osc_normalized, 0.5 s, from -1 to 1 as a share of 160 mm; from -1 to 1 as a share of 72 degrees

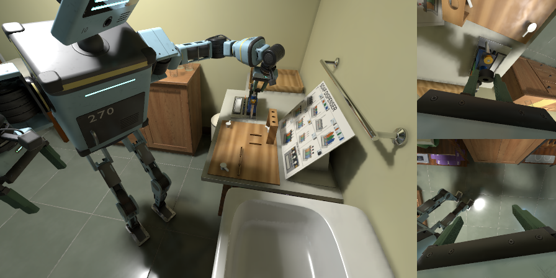R 363 -274 296, 10 12 -99, 75 -66 -1, 110. L 346 642 202, -34 20 -92, -75 -65 13, 33. Base. Camera 823 -210 657, -54 54 -64, 72 70 -1

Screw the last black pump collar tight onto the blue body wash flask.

[0.000, 0.000, 0.000, 0.000, 0.000, 0.000, -1.00, -0.033, 0.029, 0.025, 0.031, 0.016, 0.077, 0.45, 0.000, 0.000, 0.000]
